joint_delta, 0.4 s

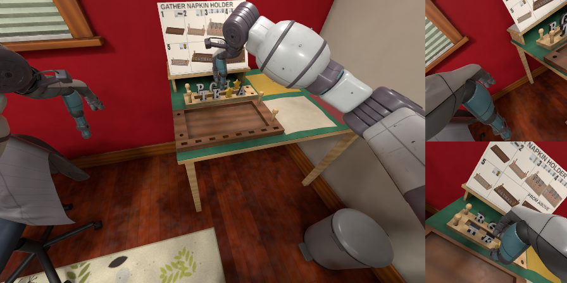R joints 106 42 -57 97 50 -85 44, 878 -199 132, -1 -1 -100, 100 1 -1, 36, tips 22 30 153, 30 86 154, 6 86 154. L joints 82 49 -27 120 47 -98 40, 731 279 135, 0 0 -100, -100 0 0, 119, tips 22 14 152, 30 -130 154, 6 -130 154. Torso joints 274. Base. Camera 256 -18 460, 65 -15 -75, -23 -97 0

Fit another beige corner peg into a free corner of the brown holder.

R520420478460467482532501t500500500i500500500m500500500 L500500501500501500500500 B500500500
